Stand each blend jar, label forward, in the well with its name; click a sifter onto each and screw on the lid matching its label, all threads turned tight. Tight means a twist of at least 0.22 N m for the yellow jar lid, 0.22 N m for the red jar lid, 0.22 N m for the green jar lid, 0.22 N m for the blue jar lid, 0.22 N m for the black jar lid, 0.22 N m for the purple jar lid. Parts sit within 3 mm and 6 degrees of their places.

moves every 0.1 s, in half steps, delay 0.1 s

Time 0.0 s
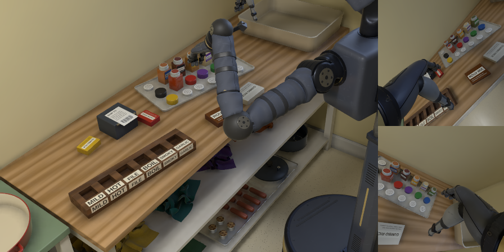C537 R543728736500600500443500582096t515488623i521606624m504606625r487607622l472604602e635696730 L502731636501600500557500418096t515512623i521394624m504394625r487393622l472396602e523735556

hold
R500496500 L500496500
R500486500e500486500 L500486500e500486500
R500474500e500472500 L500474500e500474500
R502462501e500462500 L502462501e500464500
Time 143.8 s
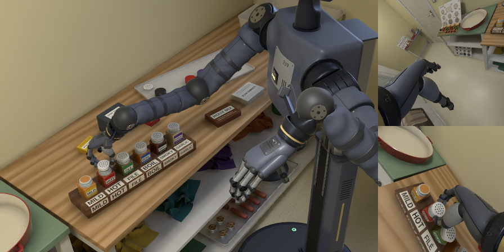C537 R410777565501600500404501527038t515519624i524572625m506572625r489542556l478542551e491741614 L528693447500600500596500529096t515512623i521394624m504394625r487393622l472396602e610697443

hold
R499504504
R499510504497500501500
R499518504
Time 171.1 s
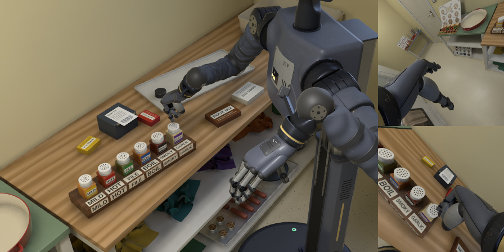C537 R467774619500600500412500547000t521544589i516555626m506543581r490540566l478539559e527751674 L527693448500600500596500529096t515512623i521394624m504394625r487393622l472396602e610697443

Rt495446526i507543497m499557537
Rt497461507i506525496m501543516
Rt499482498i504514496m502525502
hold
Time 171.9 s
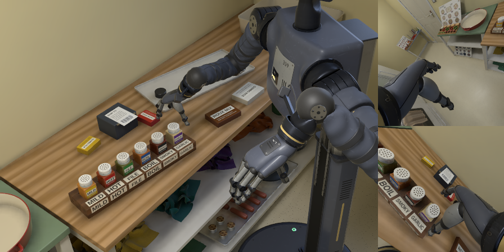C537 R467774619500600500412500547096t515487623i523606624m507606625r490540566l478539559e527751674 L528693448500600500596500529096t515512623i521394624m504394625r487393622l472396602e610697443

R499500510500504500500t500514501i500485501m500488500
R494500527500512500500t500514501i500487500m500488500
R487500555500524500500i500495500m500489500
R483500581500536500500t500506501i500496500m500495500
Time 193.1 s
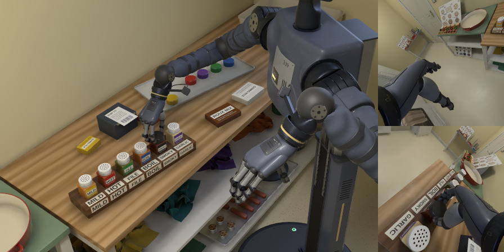C537 R452781605501600500430501428043t514517624i525575625m506576625r490541557l479541552e521743681 L528693448500600500596500529096t515512623i521394624m504394625r487393622l472396602e610697443

R497502501499606502500t504530492r500501499l500501499
R497502501502606501500
R497502503502596501500t510530493i497486497r500502499
R496502505502582501500
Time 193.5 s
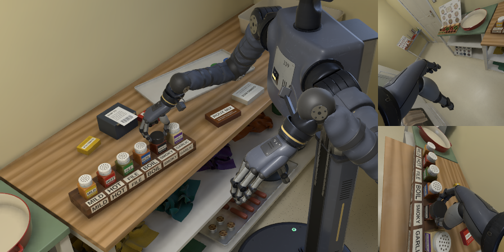C537 R452781605500600499400500495042t507518624i526574625m507576625r490542556l478542551e527757665 L528693447500600500596500529096t515512623i521394624m504394625r487393622l472396602e610697443

R496502505502566501500t516530492m499484495
R498502506502548501500t518530492
R498502506500528500500t521530492
R498502506501514498500
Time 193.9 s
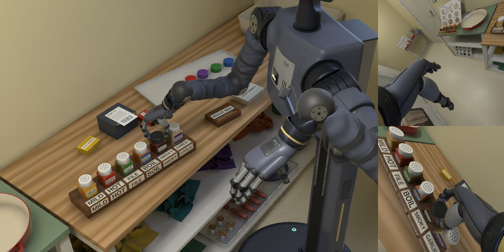C537 R452781605499600499404499528042t505518623i526573625m507576625r490543556l478542551e528762654 L528693447500600500596500529096t515512623i521394624m504394625r487393622l472396602e610697443

Rt522531492i495487497
hold
hold
Rt516525495i497489498m499488497
R498504506t507510499i499496499m499495499
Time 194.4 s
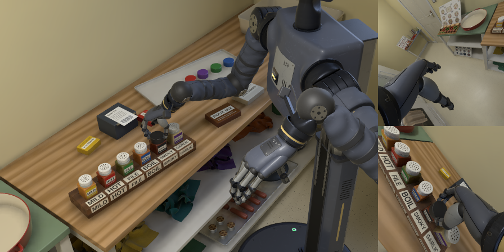C537 R452781605500600500404500529043t509517624i526574625m507576625r490543556l478542551e527762654 L528693447500600500596500529096t515512623i521394624m504394625r487393622l472396602e610697443

Rt500499500i500501500m500501500
R499502504t500498500i500502500m500502500
R499500502t500498500i500503500m500504500
R500496500t500497500i500504500m500505500
R501486498t503490500i499510500m500511500r500499502l500499501
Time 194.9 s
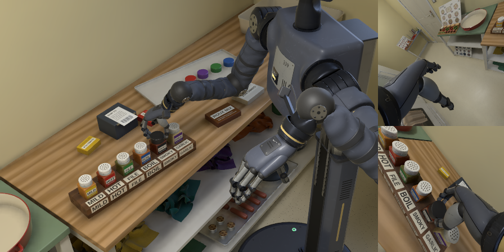C537 R452781606500600500405500531049t509513624i526577625m507579625r490543556l478542551e527762654 L527693448500600500596500529096t515512623i521394624m504394625r487393622l472396602e610697443

R500478500t505490500i498510500m500509500r500498506l501498505
R502472507500502500500t505494500r500499504l500499504
R507468517500506500500t503499500m500501500r500497504l500499503
R517480539500516500500r500498504l501498503
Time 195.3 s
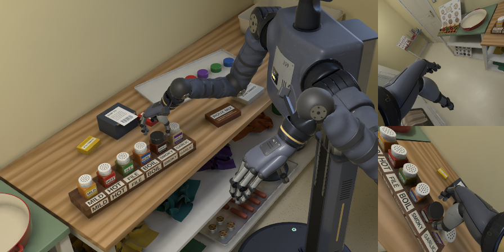C537 R452776607500600500405500532068t513504624i524587625m507588625r490541561l478540555e526761653 L528693447500600500596500529096t515512623i521394624m504394625r487393622l472396602e610697443

R529494563500524500500t501501500
R538500585500532500500l501499502
R544500602500538500500r500500502l500500501
R547500607500540500500r500501501l500501501
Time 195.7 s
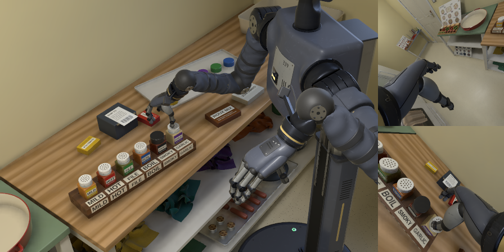C537 R459774622500600499414500551067t515505624i524587625m507588625r490539564l479538558e536761661 L528693447500600500596500529096t515512623i521394624m504394625r487393622l472396602e610697443

R547500607503540499500r500501501
R547500607503540499500r500501501l500501501
R547500607500540500500e561488534
R547500607500542500500e560486529
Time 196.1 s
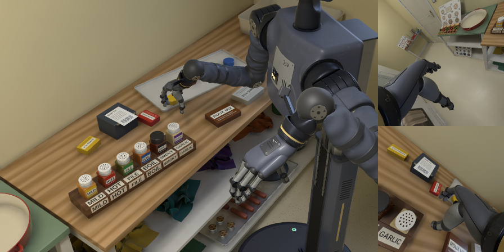C537 R470774645500600500433500574067t515505624i524587625m507588625r490540566l478539559e550759668 L528693447500600501596500529096t515512623i521394624m504394625r487393622l472396602e610697443

R547500607501542498500
R547502607503540499500
R547502605503540499500
R547502605500540500500
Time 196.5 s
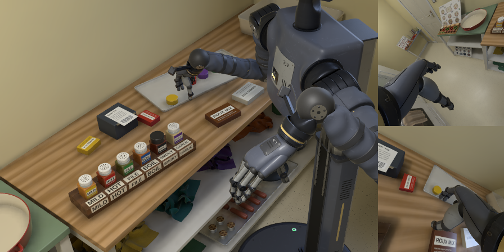C537 R480774669500600500459500591067t515505624i524587625m507588625r490540566l478539559e562757671 L528693448500600500596500529096t515512623i521394624m504394625r487393622l472396602e610697443

R547502607500540500500e539490504
R547500607503542499500e529490507
R547500607503542499500e520492504
R547502607500540500500e516494503
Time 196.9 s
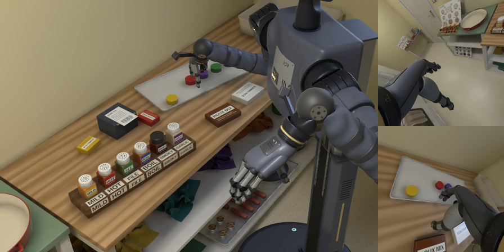C537 R491774692500600500489500599067t515505624i524587625m507588625r490540566l478539559e570755671 L528693448500600500596500529096t515512623i521394624m504394625r487393622l472396602e610697443

R545502606500540500500e509496505
R547500607503540499500e500494508
R547500607503540499500e494492513
R545500606500540500500e488490519
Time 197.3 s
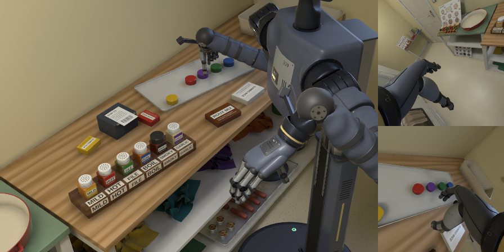C537 R502774715500600500520500598067t515505624i524587625m507588625r490540566l478539559e570754673 L528693447500600500596500529096t515512623i521394624m504394625r487393622l472396602e610697443

R545500606500540500500e482488524
R547502607503540499500e479486527
R545506606503542499500e474484530
R545520604503542499500e470484528
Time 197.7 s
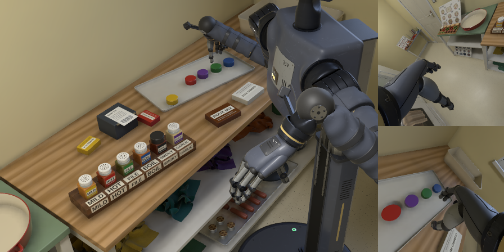C537 R512774739500600499549501587067t515505624i524587625m507588625r490540566l478539559e566751679 L528693448500600500596500529096t515512623i521394624m504394625r487393622l472396602e610697443

R545538604503540499500e466482527
R543560599500536500500e463482526
R535576588500532500500e457482524
R526574565503524499500e461486519
